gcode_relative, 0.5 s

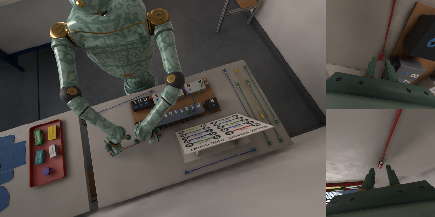R 624 -144 850, 35 -47 -81, 80 60 -1, 33. L 549 152 860, -6 26 -96, -97 -23 0, 24. Base. Camera 717 237 1801, -33 -3 -94, 10 99 -7

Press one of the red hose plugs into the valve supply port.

T1 G91 G1 X0.2 Y0.4 Z-12.1
T2 G91 G1 X-0.5 Y-0.1 Z-11.8
